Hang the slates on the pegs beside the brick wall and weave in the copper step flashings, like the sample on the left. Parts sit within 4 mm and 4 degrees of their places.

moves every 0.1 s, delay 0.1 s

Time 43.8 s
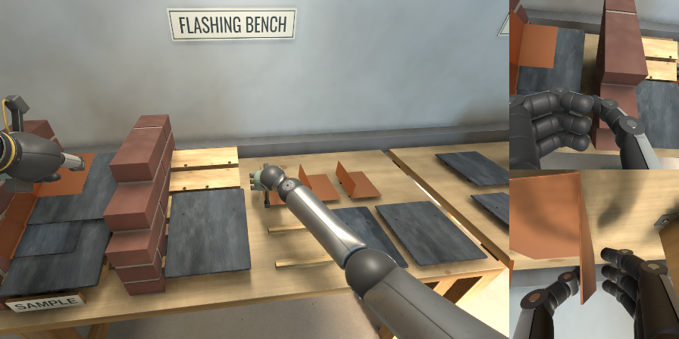C536 R508645435490564576401500488018t500482645i523517647m500517647r477517646e557606311 L409567346491567574599500512000t500500645i523489608m500489608r477489608e365519239 E490535

Rm500495500
Rt500505500i500494500m500495500r500495500
Rt500505500i500494500m500495500r500495500
Rt500505500i500494500m500495500r500495500
Rt500505500i500494500m500494500r500495500
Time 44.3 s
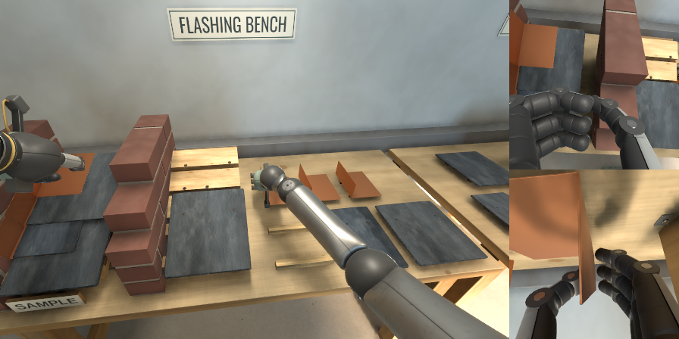C536 R508645435490564576401500488004t500488645i523509647m500510647r477510647e557606311 L409567346491567574599500512000t500500645i523489608m500489608r477489608e365519239 E490535

Rt500501500r500495500
Rt500506497i500497498m500497498r500498499
Rt500514492i500493495m500494496r500494496
Rt500522487i500489493m500490494r500491494
Ri500488494r500490495
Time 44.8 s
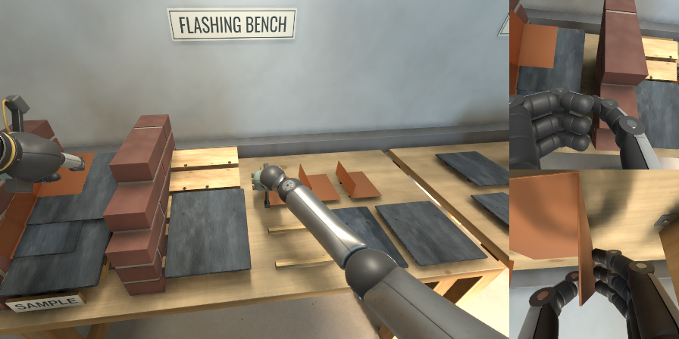C536 R508645435490564576401500488000t500492644i523505646m500505646r477506645e557606311 L409567346491567574599500512000t500500645i523489608m500489608r477489608e365519239 E490535

hold
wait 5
R501485499
R501463499
R501446498
R502442494501501500500
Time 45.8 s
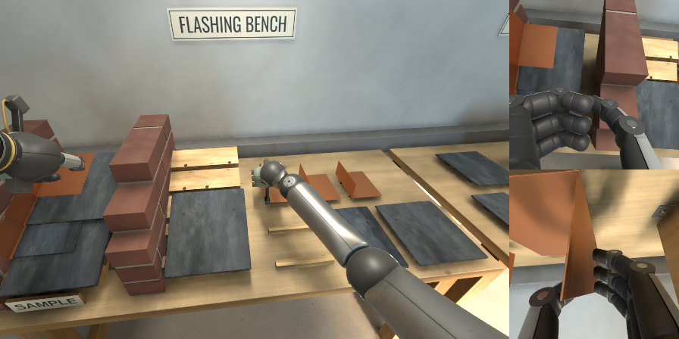C536 R508635435490564576401499488000t500492644i523506646m500505646r477505645e559605312 L409567345491567574599500512000t500500645i523489608m500489608r477489608e365519238 E490535

R504447484503501500500
R507456471504500500500
R510466460505500500500
R510471453507500500500i500487494r500493497
R504476450508500501500
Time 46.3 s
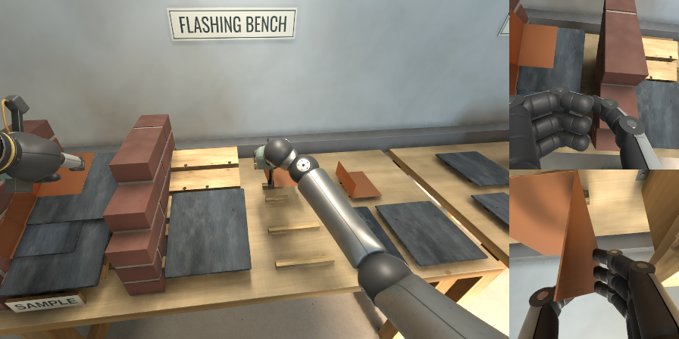C536 R511611421490559580401500488000t500492644i523506646m500505645r477504645e568612305 L409567345491567574599500512000t500500645i523489608m500489608r477489608e365519238 E490535

R495481450507500501500
R482486452506500500500
R468492458506500500500
R459498462505500500500
R457502466504500500500
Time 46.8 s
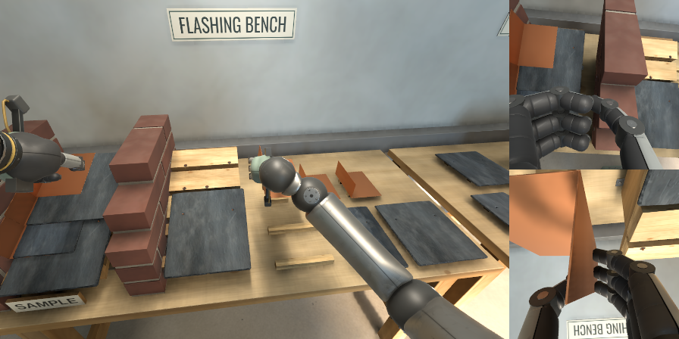C536 R502604397489548587401500488000t500492644i523506646m500505645r477505645e578612303 L409567346491567574599500512000t500500645i523489608m500489608r477489608e365519239 E490535

R456502467504500500500
R455502467504500500500
R455502467504499500500
R455502466504499500500
R456502467503500500500
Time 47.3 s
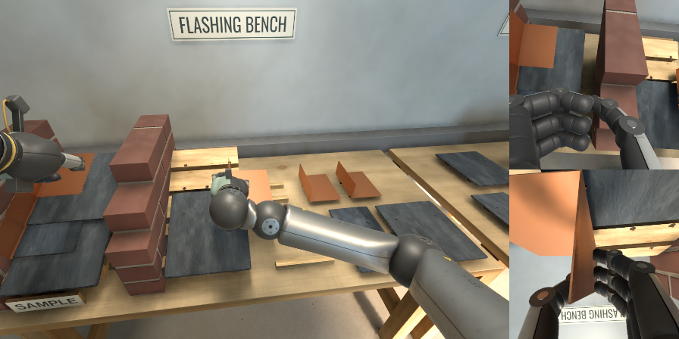C536 R478606379489541590401500488000t500492644i523506646m500505645r477505645e571594317 L409567346491567574599500512000t500500645i523489608m500489608r477489608e365519239 E490535

R456503469503500500500
R459505475
R464507485501499500500i500486493
R475507492
R489503496
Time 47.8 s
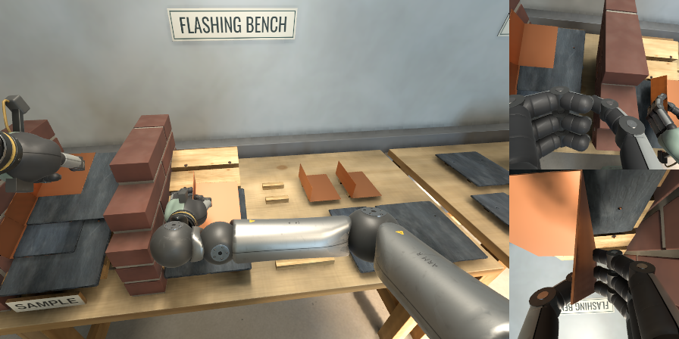C536 R456609367489538592401500488000t500492644i523506646m500505645r477504645e552588321 L409567346491567574599500512000t500500645i523489608m500489608r477489608e366519239 E490535

hold
hold
R502498499501500500500
hold
hold
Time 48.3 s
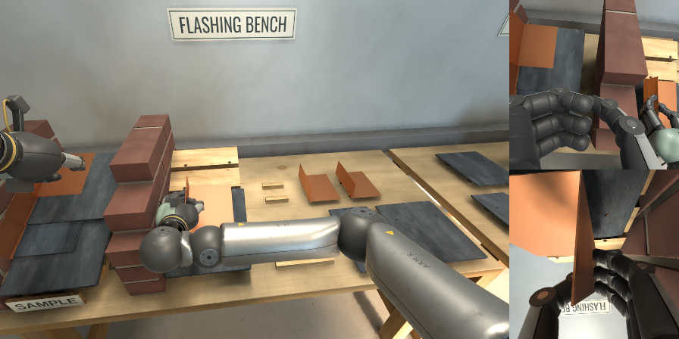C536 R454610367489537592401500488000t500492644i523506646m500505645r477505645e551588321 L409567346491567574599500512000t500500645i523489608m500489608r477489608e366519239 E490535

R497506507499502496500
R494514514498503494500
R495515511499502496500
R499512505500501498500
R501509502
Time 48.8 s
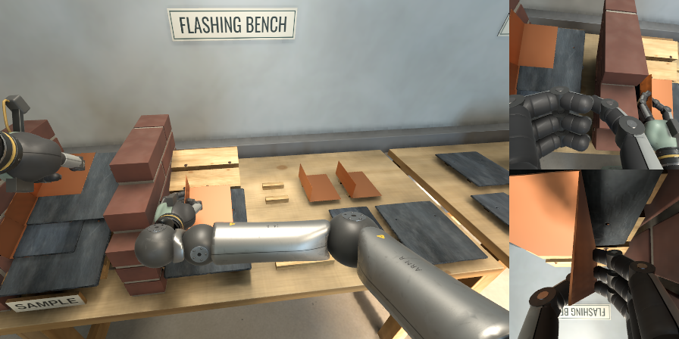C536 R452615371494539592401505491000t500492644i523506646m500505645r477505645e546590319 L409567346491567574599500512000t500500645i523489608m500489608r477489608e366519239 E490535

R502508501
R502506498
R502502496
R501500496
R501500498
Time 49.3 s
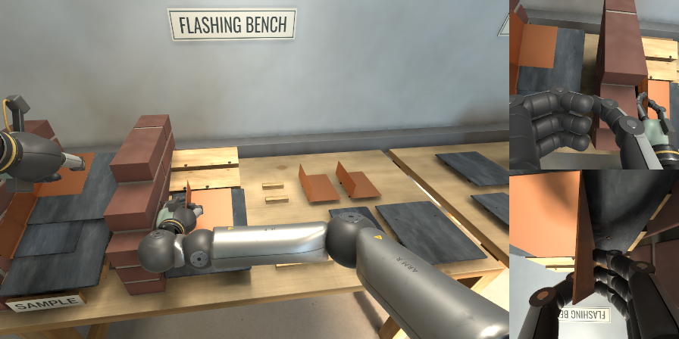C536 R452619372494539592401505491000t500492644i523506646m500505645r477505645e546590319 L409567346491567574599500512000t500500645i523489608m500489608r477489608e366519239 E490535

hold
hold
R501498499
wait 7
R501499499t500514493i500490495m500494497r500495498
Rt500503498i500497499m500499499r500499499
Rt500499500i500501500m500501500r500501500
Rt500498500m500502500
Ri500501500r500501500
Rt500499500i500501500m500502500r500501500
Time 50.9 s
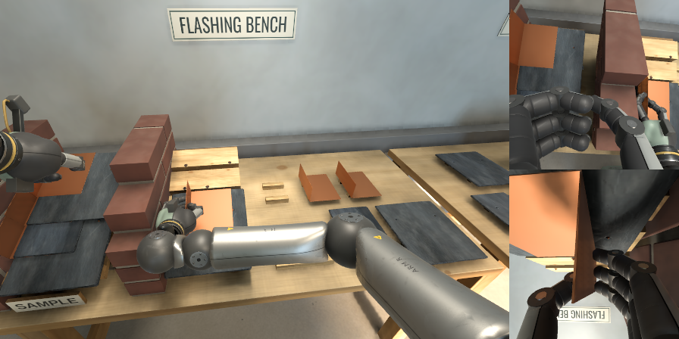C536 R452619371494539592401506491001t500489644i523508646m500508646r477506645e546590319 L409567346491567574599500512000t500500645i523489608m500489608r477489608e366519239 E490535

Rt500497500i500503500m500503500r500503500
Rt500492500i500509500m500508501r500508501
Ri500509500m500508501r500510501
Rt500494501m500507501
hold
hold
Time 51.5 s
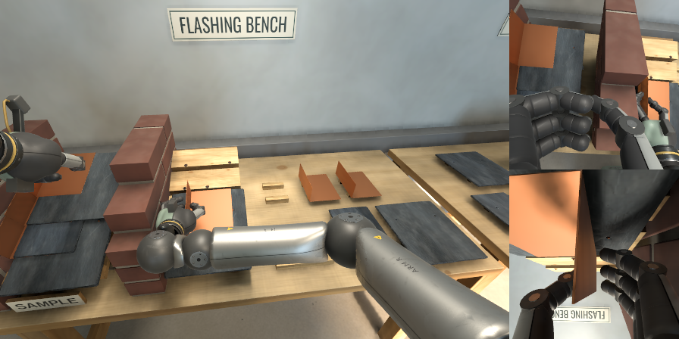C536 R452619371494539592401506491018t500481645i523517646m500517647r477516646e546590319 L409567346491567574599500512000t500500645i523489608m500489608r477489608e366519239 E490535

Ri500501500m500501500r500501500
Rr500501500
R502496497500498501500
R504484490500492504500
R507473484500487507500
R510472483500484508500
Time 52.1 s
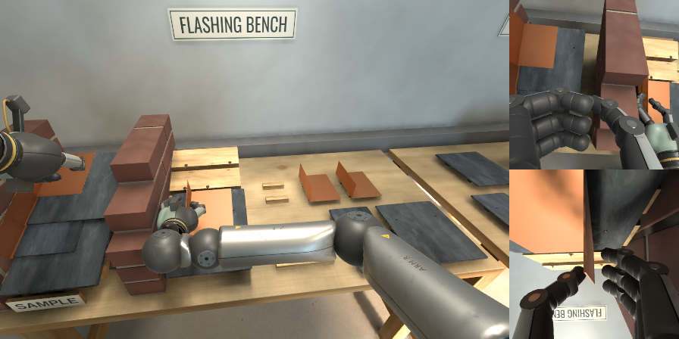C536 R453613368482539590402500481019t500481645i523517646m500517647r477517646e554590320 L409567346491567574599500512000t500500645i523489608m500489608r477489608e366519239 E490535

R511478487500484508500
R513487494500484507500
R515495500499483507500
R517501504499483507500
R517506506499483507500
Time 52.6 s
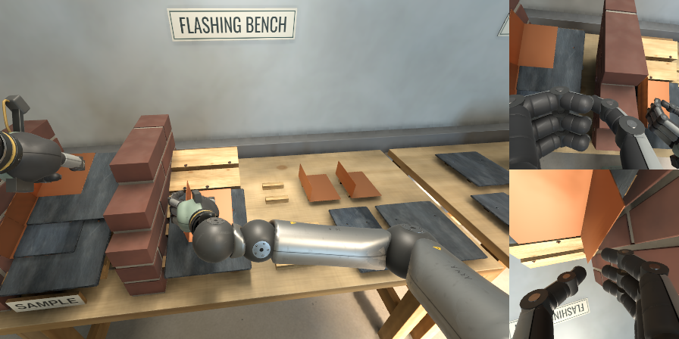C536 R459607365450536579413487452019t500481645i523518646m500517647r477517646e578597314 L409567346491567574599500512000t500500645i523489608m500489608r477489608e366519239 E490535

R515513509499483507500
R512522512499484507500
R504530515499486506500
R494533513499488505500
R483522505500493503500e488506502
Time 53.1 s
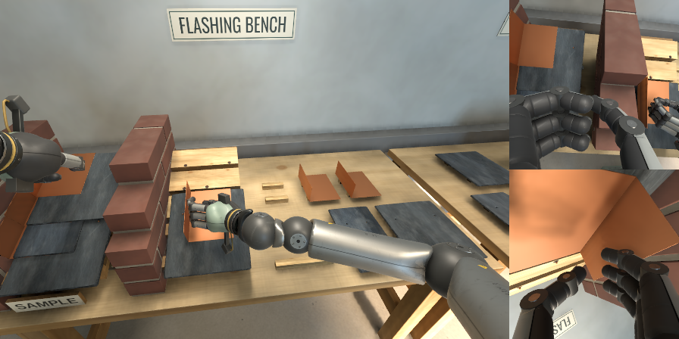C536 R462620372427530562432478431019t500481645i523518646m500517647r477517646e590600308 L409567346491567574599500512000t500500645i523489608m500489608r477489608e365519239 E490535

R475510496
R472501492
R473500491500500500500
R475499492m500501500
R479500494
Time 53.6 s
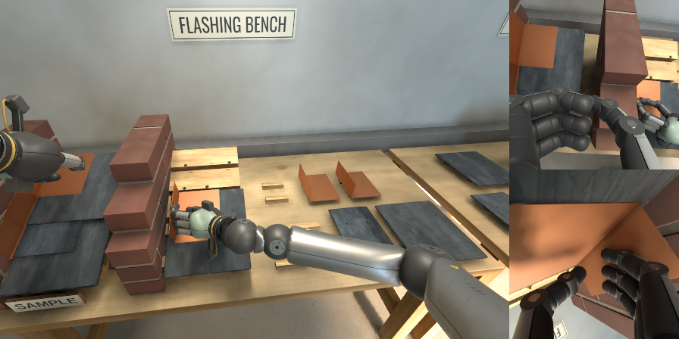C536 R448623369426529560434477429018t500481645i523517646m500517646r477516646e579603310 L409567346491567574599500512000t500500645i523489608m500489608r477489608e365519239 E490535

R484499496r500502501
R488499497
hold
hold
hold
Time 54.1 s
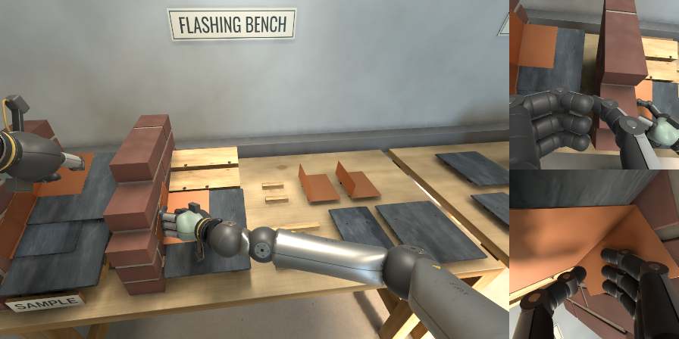C536 R443623368426529560434477429018t500481645i523517646m500517646r477517646e574604311 L409567346491567574599500512000t500500645i523489608m500489608r477489608e365519239 E490535

R519486499t500499500m500502501r500503501
R539475499499501502500m500503501e537486498
R547477500496504506500i500501500m500501500r500501500
R544487500493506510500
R538496500491507513500r500499499
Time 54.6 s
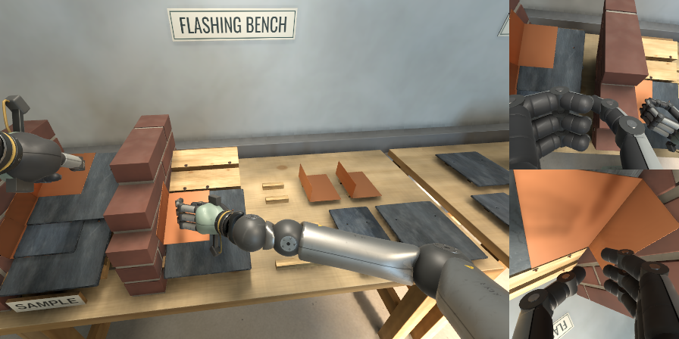C536 R460615368426527562432467434021t500480645i523518646m500518647r477519647e590601308 L409567346491567574599500512000t500500645i523489608m500489608r477489608e365519239 E490535

R532501501490508514500
R530502501490508514500
R530502501490508514500
R531502501490508514500
R531502500490508514500e519502484 L503499499
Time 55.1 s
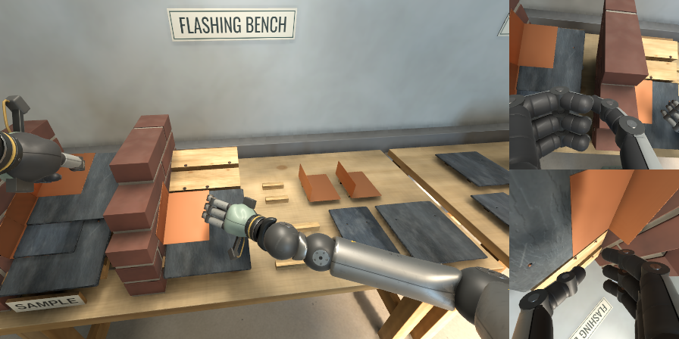C536 R477616369429521568437438453021t500480645i523518646m500518647r477518646e603604297 L409567346491567574599500512000t500500645i523489608m500489608r477489608e365519239 E490535

R531502501490509514500e518501484 L511500501499500500500
R530502501491508514500e517500484 L520501504
R531503501491508514500 L525501506498500500500
R531502501490508514500 L526501505
R530501500490508514500 L525501505499500499500
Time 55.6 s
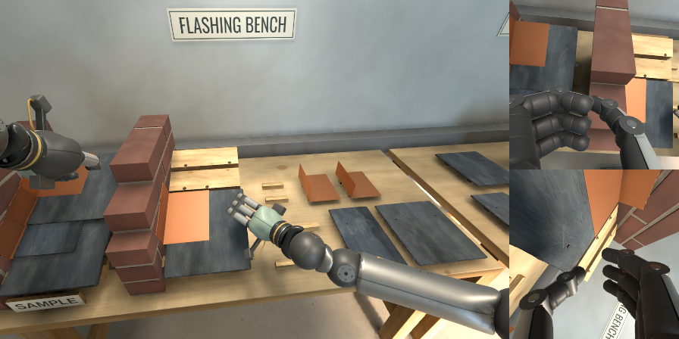C536 R493617370435517574451416476021t500480645i523518646m500518647r477518646e612604288 L418568348491568572599501512000t500500645i523489608m500489608r477489608e371514247 E490535

R530501501490509514500 L524501505499500499500
R531502500490509514500 L523503506498500500500
R534502499490509514500 L523503508
R541504495490508512500 L523504509e518491520
R547505490490508509500 L522506509e518492519
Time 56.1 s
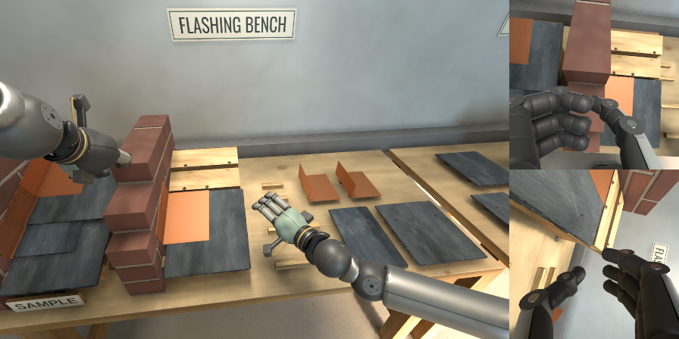C536 R512619370444517581472404500021t500480645i523518646m500518647r477518646e623599278 L430570353491570571599501512000t500500645i523489608m500489608r477489608e380508258 E490535

R551505486490508506500 L521506509499500499500
R551505484491507503500 L520506510
R551506482492506500500 L519507511
R551506481493506499500 L518508511
R550506481493505499500 L518508511
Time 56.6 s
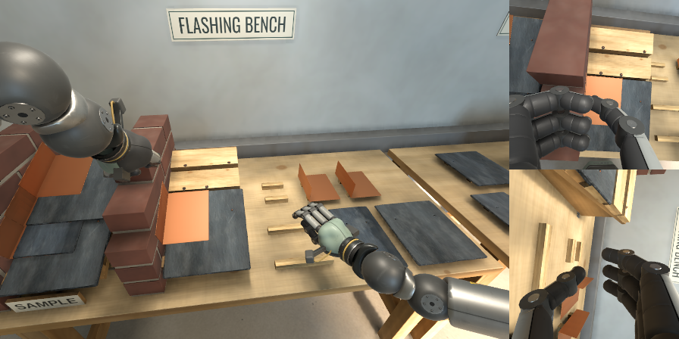C536 R540623361453528584478404519021t500480645i523518646m500518647r477518646e638577266 L441574359491571570599500512000t500500645i523489608m500489608r477489608e389506268 E490535

R549506481493505499500 L518509511
R550506481493505499500 L517509512
R550506481493505499500 L517509512
R550506481493505499500 L517509511
R550506481493506499500e499457487 L517510511e519502516
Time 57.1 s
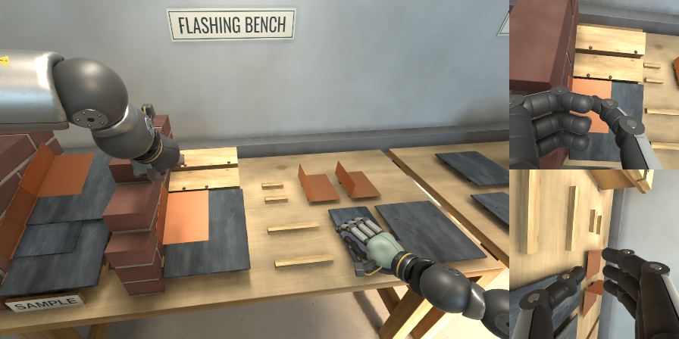C536 R568627351461540583479408534021t500480645i523518646m500518647r477518646e642548258 L451579367491571570599500512000t500500645i523489608m500489608r477489608e398508278 E490535

R550506481493506499500 L516512510e519503515
R551506481493505499500 L515514509
R551506481492505499500 L515515509
R546506482493505499500 L513514508
R528503488496503499500 L508508504
